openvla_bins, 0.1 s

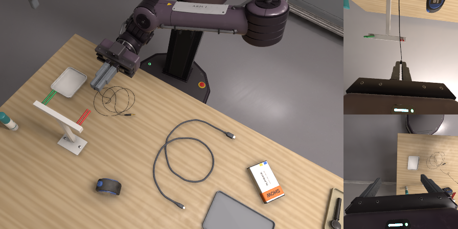R -409 -309 641, -14 42 90, 93 38 -4, 110. L -188 -76 630, -47 79 -40, 87 48 -8, 5. Camera 823, 14 -42 -90

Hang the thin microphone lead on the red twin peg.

127 128 128 128 128 128 255 125 134 134 126 127 129 15
